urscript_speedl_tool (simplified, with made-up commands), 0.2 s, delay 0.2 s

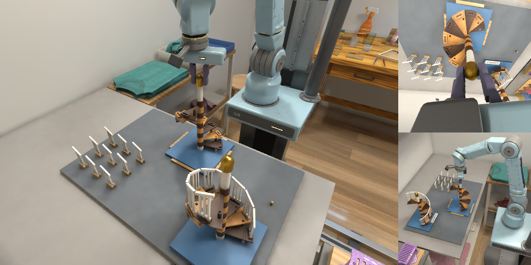R -13 281 574, 1 100 0, 96 -1 -27, 22. Base. Camera 566, -1 64 77, 100 1 0

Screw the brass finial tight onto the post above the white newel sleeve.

speedl(in_tool([0.009, 0.001, 0.000, 0.00, 0.00, 0.68]), a=5)
rq_move(253)
set_base([0.000, 0.000, 0.00])
